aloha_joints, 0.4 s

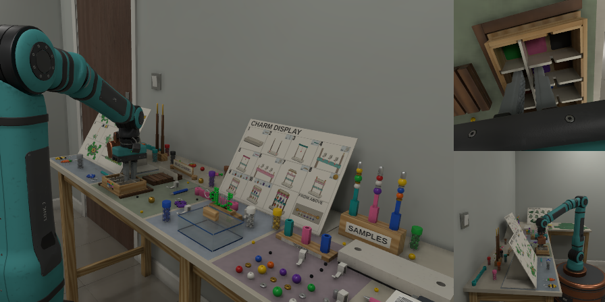R joints -34 -5 118 0 67 -51, 489 289 839, 0 0 -100, -100 9 0, 14. Base. Camera -167 -714 1233, 74 63 -23, 65 -76 5
[-0.594, -0.091, 2.062, -0.001, 1.168, -0.888, 0.13, 0.000, 0.000, 0.000]

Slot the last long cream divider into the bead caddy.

[-0.558, -0.076, 1.942, 0.000, 1.273, -0.924, 0.13, 0.000, 0.000, 0.000]
